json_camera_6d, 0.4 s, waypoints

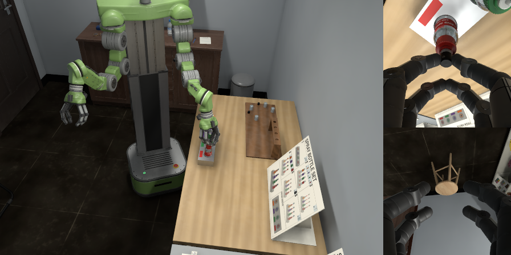R -567 -27 1507, -14 97 19, 97 17 -18, 40, tips 18 -28 146, 18 28 147, -18 28 146, -18 -28 146. L 102 77 1626, 16 89 43, 83 -36 43, 10, tips 18 11 146, 18 -14 146, -18 -7 145, -18 4 146. Base. Camera 1254, 2 -76 -65
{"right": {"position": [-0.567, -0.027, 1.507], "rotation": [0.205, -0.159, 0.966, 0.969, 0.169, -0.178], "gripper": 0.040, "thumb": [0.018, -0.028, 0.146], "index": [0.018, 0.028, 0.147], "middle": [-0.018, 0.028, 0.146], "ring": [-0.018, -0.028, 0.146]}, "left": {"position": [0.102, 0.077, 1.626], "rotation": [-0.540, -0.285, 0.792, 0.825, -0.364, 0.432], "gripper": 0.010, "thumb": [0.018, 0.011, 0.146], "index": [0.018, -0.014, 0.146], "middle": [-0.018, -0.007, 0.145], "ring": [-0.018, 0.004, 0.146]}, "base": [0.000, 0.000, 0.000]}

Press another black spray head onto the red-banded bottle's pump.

{"right": {"position": [-0.567, -0.026, 1.507], "rotation": [0.205, -0.160, 0.966, 0.969, 0.170, -0.177], "gripper": 0.040, "thumb": [0.018, -0.028, 0.147], "index": [0.018, 0.028, 0.147], "middle": [-0.018, 0.028, 0.146], "ring": [-0.018, -0.028, 0.146]}, "left": {"position": [0.102, 0.078, 1.626], "rotation": [-0.540, -0.285, 0.792, 0.825, -0.364, 0.432], "gripper": 0.022, "thumb": [0.018, 0.019, 0.146], "index": [0.018, -0.021, 0.147], "middle": [-0.018, -0.016, 0.146], "ring": [-0.018, 0.013, 0.146]}, "base": [0.000, 0.000, 0.000]}
